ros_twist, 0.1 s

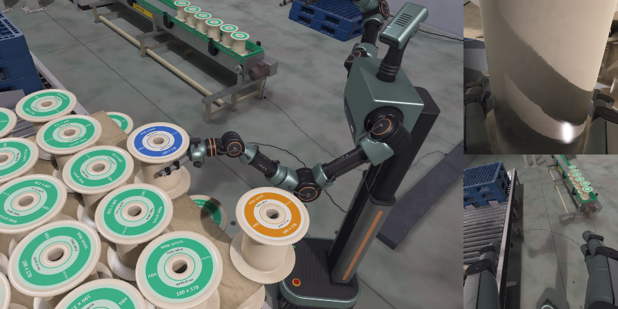R 353 -526 1575, 54 -55 -63, -76 -64 -9, 126, tips 0 -75 146, 12 74 147, -12 74 147. L 800 339 1363, 96 26 -7, -26 97 0, 126, tips 0 86 139, 12 -85 141, -12 -85 141. Camera 565 1143 2112, 1 -74 -67, -100 -7 6

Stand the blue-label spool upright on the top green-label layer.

right_twist: {linear: {x: 0.000, y: 0.000, z: 0.000}, angular: {x: 0.00, y: 0.00, z: 0.00}}
right_gripper: {position: 0.126}
right_thumb: {thumb_x: 0.000, thumb_y: 0.000, thumb_z: 0.000}
right_index: {index_x: 0.000, index_y: 0.000, index_z: 0.000}
right_middle: {middle_x: 0.000, middle_y: 0.000, middle_z: 0.000}
left_twist: {linear: {x: 0.000, y: 0.000, z: 0.000}, angular: {x: 0.00, y: 0.00, z: 0.00}}
left_gripper: {position: 0.126}
left_thumb: {thumb_x: 0.000, thumb_y: -0.026, thumb_z: 0.014}
left_index: {index_x: 0.000, index_y: 0.025, index_z: 0.010}
left_middle: {middle_x: 0.000, middle_y: 0.025, middle_z: 0.010}
